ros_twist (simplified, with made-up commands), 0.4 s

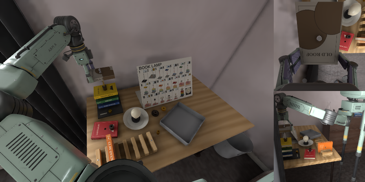R 782 49 269, 0 -9 -100, -100 4 0, 99. Base. Head -20 44. Camera 233 -27 622, 68 -24 -70, -33 -94 0

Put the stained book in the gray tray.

twist: {linear: {x: 0.001, y: 0.000, z: 0.016}, angular: {x: 0.00, y: 0.00, z: 0.00}}
gripper: {position: 0.088}
cmd_vel: {linear: {x: 0.000, y: 0.000}, angular: {z: 0.000}}
head: {pan: 0.00, tilt: 0.00}
